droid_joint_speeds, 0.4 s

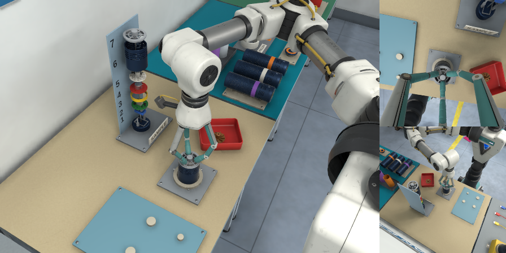R joints 102 40 -89 117 -86 92 -3, 422 -74 100, 0 -1 -100, -17 -99 1, 23, tips 0 -18 199, 15 9 199, -16 9 199. Torso joints 249. Camera 121 382 785, 39 -57 -72, -79 -61 6

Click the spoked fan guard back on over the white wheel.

[0.05, 0.38, 0.25, 0.32, 0.01, -0.24, -0.04, 0.57, 0.000, -0.059, 0.000, 0.051, 0.029, 0.001, -0.048, 0.028, 0.000, 0.000]
